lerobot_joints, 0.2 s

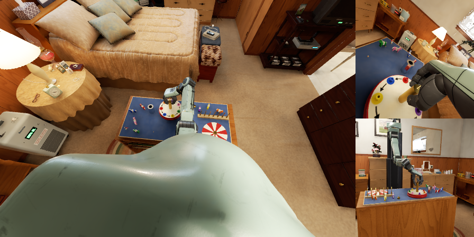R joints -16 33 61 41 -88 -83, 598 297 895, 0 7 -100, -16 98 6, 22, tips 20 33 149, 31 75 150, 8 74 150, -14 49 79. Torso joints 732. Base. Head 21 62. Camera 69 23 1696, 45 17 -88, 37 -93 0
{"j1.pos": -16.0, "j2.pos": 32.5, "j3.pos": 60.7, "j4.pos": 40.5, "j5.pos": -88.1, "j6.pos": -82.9, "grip.pos": 19, "thumb_x.pos": 19.7, "thumb_y.pos": 33.3, "thumb_z.pos": 148.7, "index_x.pos": 30.8, "index_y.pos": 74.7, "index_z.pos": 149.8, "middle_x.pos": 8.4, "middle_y.pos": 74.1, "middle_z.pos": 150.1, "ring_x.pos": -13.5, "ring_y.pos": 48.6, "ring_z.pos": 79.3, "t1.pos": 731.7, "forward.pos": 0.0, "left.pos": 0.0, "turn_left.pos": 0.0, "pan.pos": 21.4, "tilt.pos": 61.9}

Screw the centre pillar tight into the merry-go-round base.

{"j1.pos": -16.2, "j2.pos": 37.0, "j3.pos": 53.0, "j4.pos": 40.8, "j5.pos": -91.7, "j6.pos": -90.8, "grip.pos": 16, "thumb_x.pos": 19.7, "thumb_y.pos": 38.3, "thumb_z.pos": 147.7, "index_x.pos": 29.8, "index_y.pos": 74.7, "index_z.pos": 149.8, "middle_x.pos": 8.4, "middle_y.pos": 72.1, "middle_z.pos": 149.1, "ring_x.pos": -13.5, "ring_y.pos": 48.1, "ring_z.pos": 78.7, "t1.pos": 731.6, "forward.pos": 0.2, "left.pos": 0.0, "turn_left.pos": 0.0, "pan.pos": 21.3, "tilt.pos": 61.9}
